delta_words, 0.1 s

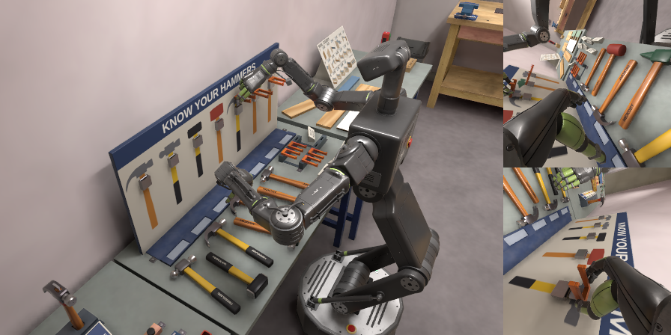R -51 798 1504, -55 76 35, -53 1 -85, 40, tips 16 19 124, 24 74 125, 7 74 125, -10 43 56, -22 42 51. L -67 982 1082, -26 94 23, -67 0 -74, 96, tips 15 12 123, 21 -106 124, 4 -106 125, -13 -107 122, -28 -104 102. Base. Camera 1186, -1 62 78, 100 2 0

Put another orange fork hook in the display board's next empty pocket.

R down 12 tipleft 1 close 15t503529492i498485497m500486496r500500501l500500500 L right 0 tipaway 0 B500500500
